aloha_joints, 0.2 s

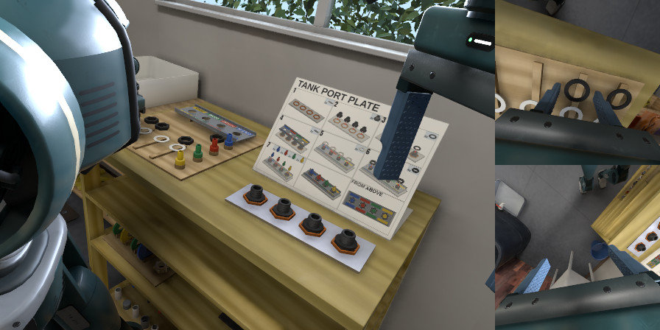R joints -18 132 36 106 -49 89 -144, 383 -291 1226, 0 0 -100, 0 100 0, 110. L joints 73 130 -111 110 88 -54 21, 93 590 890, 0 2 -100, -66 75 1, 62. Torso joints 451. Base. Camera 198 -449 1341, 24 85 -46, 97 -20 13
[1.276, 2.261, -1.935, 1.920, 1.534, -0.946, 0.362, 0.56, -0.306, 2.298, 0.620, 1.858, -0.856, 1.554, -2.520, 1.00, 0.451, 0.000, 0.000, 0.000]

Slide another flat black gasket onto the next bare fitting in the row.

[1.280, 2.246, -1.959, 1.911, 1.525, -0.924, 0.370, 0.56, -0.305, 2.297, 0.620, 1.858, -0.856, 1.554, -2.520, 1.00, 0.451, 0.000, 0.000, 0.000]
